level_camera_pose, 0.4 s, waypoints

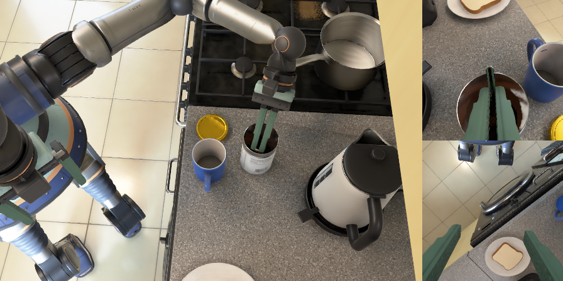R -236 580 184, 0 100 0, 75 0 66, 80. L 101 830 382, -22 73 -64, -94 0 33, 7. Camera 944, -1 90 43, 100 1 0
R441645296500600500575500566080 L525708346478573436406500533007

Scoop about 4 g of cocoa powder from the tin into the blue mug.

L525704344482584449406500533005
